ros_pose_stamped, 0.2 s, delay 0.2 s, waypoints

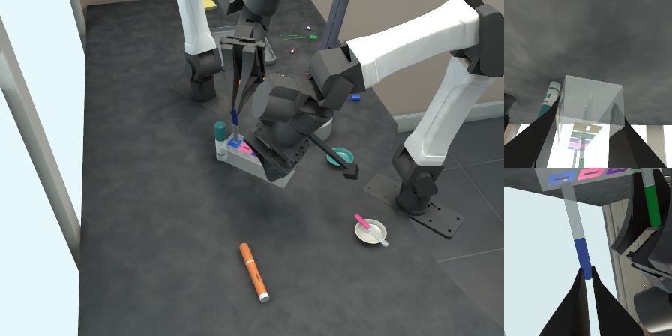R 269 6 224, 84 41 -35, -44 90 -1, 9. L 247 93 111, 3 -56 -82, 98 16 -7, 50. Camera 800 495 768, -55 -47 -69, -64 77 -1
right_pose: {position: {x: 0.2690, y: 0.0063, z: 0.2240}, orientation: {x: -0.186, y: 0.800, z: 0.125, w: 0.557}}
right_gripper: {position: 0.0088}
left_pose: {position: {x: 0.2475, y: 0.0930, z: 0.1107}, orientation: {x: 0.610, y: 0.735, z: -0.216, w: 0.202}}
left_gripper: {position: 0.0498}

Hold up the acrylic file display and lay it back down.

right_pose: {position: {x: 0.2684, y: 0.0055, z: 0.2201}, orientation: {x: -0.183, y: 0.803, z: 0.125, w: 0.554}}
right_gripper: {position: 0.0000}
left_pose: {position: {x: 0.2472, y: 0.0929, z: 0.1104}, orientation: {x: 0.611, y: 0.735, z: -0.216, w: 0.202}}
left_gripper: {position: 0.0397}
